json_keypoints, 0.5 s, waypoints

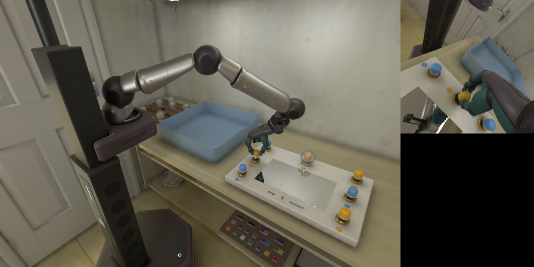R 391 -414 80, 0 0 -100, -24 97 0, 18, tips 15 30 124, 24 61 125, 6 63 125, -10 43 56, -22 42 51. Base. Camera -306 -753 606, 63 60 -49, 66 -75 -5
{"arm": {"points": [390.7, -414.1, 199.7, 395.6, -432.3, 79.7, 386.7, -395.9, 79.7], "thumb": [15.4, 29.6, 124.5], "index": [23.8, 61.3, 125.3], "middle": [6.3, 62.9, 125.3], "ring": [-9.8, 43.0, 55.8], "little": [-21.9, 41.8, 51.2]}, "base": [0.0, 0.0, 0.000]}

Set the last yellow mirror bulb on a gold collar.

{"arm": {"points": [391.0, -414.2, 197.7, 390.0, -425.7, 77.7, 392.3, -402.5, 77.7], "thumb": [16.5, 51.6, 117.4], "index": [22.3, 51.9, 122.1], "middle": [5.8, 52.0, 120.5], "ring": [-10.0, 42.4, 56.0], "little": [-21.4, 41.4, 51.2]}, "base": [-0.1, 0.2, 0.000]}
